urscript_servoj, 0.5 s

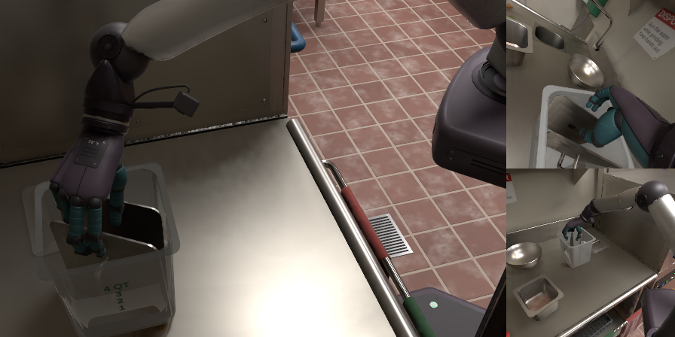R joints -47 58 -8 56 -125 -53 92, 470 554 175, -1 11 -99, -21 97 11, 43, tips 15 18 124, 24 76 125, 7 76 125, -10 42 62, -21 38 57. Torso joints 810. Camera 36 931 784, 36 -65 -68, -87 -48 0
servoj([-0.8180, 1.0080, -0.1324, 0.9858, -2.1756, -0.9287, 1.6075])
rq_move(140)
set_thumb([0.015, 0.018, 0.124])
set_index([0.024, 0.076, 0.125])
set_middle([0.007, 0.076, 0.125])
set_ring([-0.010, 0.042, 0.062])
set_little([-0.021, 0.038, 0.057])
set_torso([0.810])

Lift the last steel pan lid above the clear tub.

servoj([-0.8265, 0.9943, -0.1439, 0.9704, -2.1843, -0.9479, 1.6357])
set_middle([0.007, 0.075, 0.125])
set_ring([-0.010, 0.041, 0.065])
set_little([-0.021, 0.039, 0.059])
